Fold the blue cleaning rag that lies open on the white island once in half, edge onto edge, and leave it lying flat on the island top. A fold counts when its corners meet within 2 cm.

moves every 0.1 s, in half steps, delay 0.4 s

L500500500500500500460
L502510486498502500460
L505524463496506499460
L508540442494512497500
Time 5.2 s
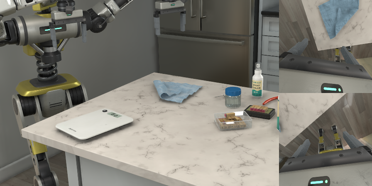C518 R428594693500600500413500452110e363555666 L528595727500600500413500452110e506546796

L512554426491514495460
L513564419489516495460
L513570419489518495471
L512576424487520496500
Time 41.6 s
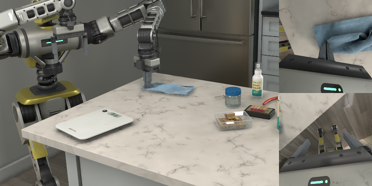C518 R428608693500600500413500452110e363569666 L502649714500600500565500424002e514574783

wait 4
L495492497495496497500
L493480491493492493500
L490474487491490491500
L488476484491490491500
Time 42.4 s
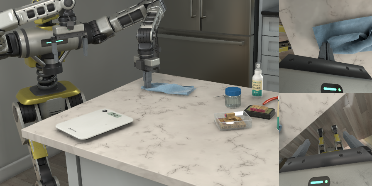C518 R428608693500600500413500452110e363569666 L502649715500600500565500424002e514574783

L487484480493490493500e494490489
L485490476493490493500e493488481
L483500478491490491500e493490479
L481508482491492491500e491486481
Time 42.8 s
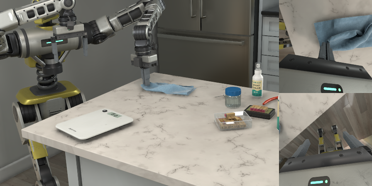C518 R428608693500600500413500452110e363569666 L500645713506600495570493429002e513572783

L483518494491492491500e479466483
L490520503491492491500e461436483
L494516513493494493500e436408479
L507506519495492495500e418400479
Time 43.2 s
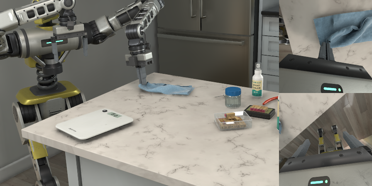C518 R428608693500600500413500452110e363569666 L496644708512599490574484435002e512570780

L512498516497492496500e440436490
L507498507498496498500e477478497
hold
hold
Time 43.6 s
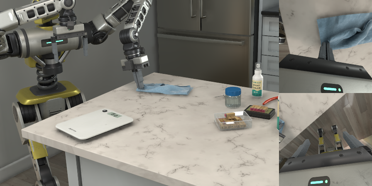C518 R428608693500600500413500452110e363569666 L495647709519597486576476440002e504557775

L500500500
hold
R500500500500500500460 L500500500500500500521
R500500500500500500460
R500500500500500500460
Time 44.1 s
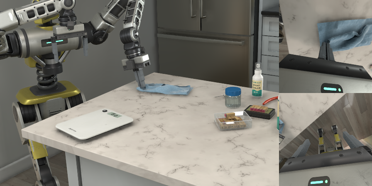C518 R428608693500600500413500452110e363569666 L496647711520597485577474442002e496548774

R500500500500500500460
R500500500500500500471
hold
hold
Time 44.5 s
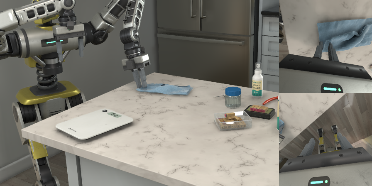C518 R428608693500600500413500452070e363569666 L496647711520597485577474442023e496548774

hold
R506500501500496498500 L500496500
R517502504497492494500 L500488500e506502511
R533504505497486490500 L500480502500504500500e513510522
R550506509496480486500 L504474501502514502500e525522533
